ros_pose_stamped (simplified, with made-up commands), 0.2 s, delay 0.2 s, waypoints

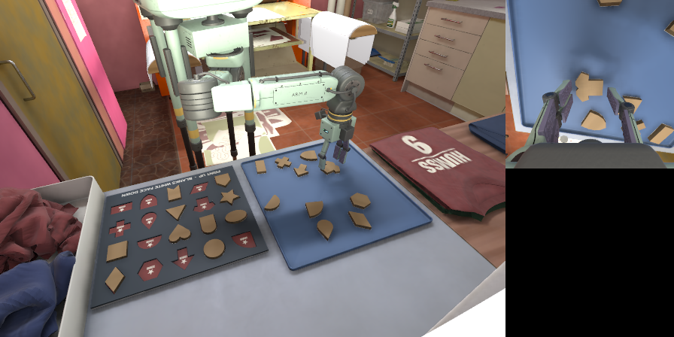R 654 138 44, 0 0 -100, 2 -100 0, 60. Base. Camera 1099 -360 558, -68 34 -65, 49 87 -5
pose: {position: {x: 0.6542, y: 0.1375, z: 0.0443}, orientation: {x: 1.000, y: 0.009, z: -0.001, w: 0.001}}
gripper: {position: 0.0598}
base: {forward: 0.0000, left: 0.0000, turn_left: 0.000}

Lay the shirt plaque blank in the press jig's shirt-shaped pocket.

pose: {position: {x: 0.6539, y: 0.1377, z: 0.0361}, orientation: {x: 1.000, y: 0.016, z: 0.000, w: -0.001}}
base: {forward: 0.0000, left: -0.0006, turn_left: 0.000}
